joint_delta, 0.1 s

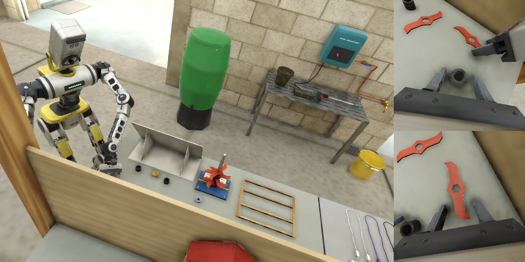R joints 64 34 -70 61 -118 55 15, 654 -253 15, 49 10 -87, 20 -98 0, 60. L joints 83 -8 -120 54 -121 25 57, 605 -141 21, 58 -44 -68, -60 -80 0, 60. Torso joints 352. Base. Camera 1280 -560 1169, -38 65 -66, 76 62 18

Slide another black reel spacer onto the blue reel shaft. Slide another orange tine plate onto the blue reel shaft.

B500500500
